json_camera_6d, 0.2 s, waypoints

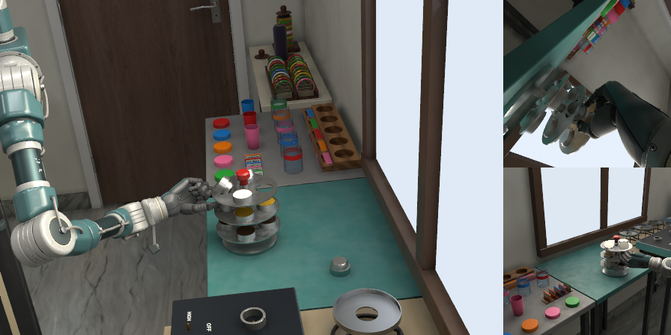R -83 80 1666, 95 -6 -32, 26 -46 85, 19, tips 16 23 124, 15 70 125, 7 44 67, -10 41 60, -22 40 55. Base. Camera 1745, -9 -89 -46
{"arm": {"position": [-0.083, 0.080, 1.666], "rotation": [0.201, 0.885, 0.420, 0.258, -0.461, 0.849], "gripper": 0.019, "thumb": [0.016, 0.023, 0.124], "index": [0.015, 0.070, 0.125], "middle": [0.007, 0.044, 0.067], "ring": [-0.010, 0.041, 0.060], "little": [-0.022, 0.040, 0.055]}, "base": [0.000, 0.000, 0.000]}

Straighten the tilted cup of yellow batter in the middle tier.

{"arm": {"position": [-0.083, 0.080, 1.667], "rotation": [0.248, 0.882, 0.400, 0.258, -0.459, 0.850], "gripper": 0.004, "thumb": [0.016, 0.026, 0.124], "index": [0.016, 0.067, 0.125], "middle": [0.007, 0.044, 0.067], "ring": [-0.010, 0.042, 0.059], "little": [-0.021, 0.040, 0.055]}, "base": [0.000, 0.000, 0.000]}
